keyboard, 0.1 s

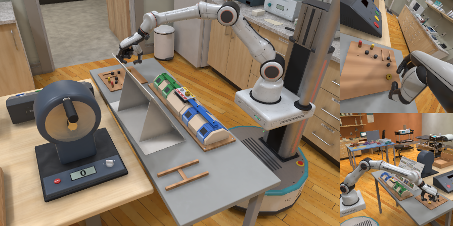R -220 776 1556, 1 100 -1, -100 1 7, 19, tips 24 38 154, 24 95 156, 9 62 105, -14 57 94, -30 56 85. Base. Camera 825, 1 59 81, 100 -2 0

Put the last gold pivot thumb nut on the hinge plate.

> f2 x1
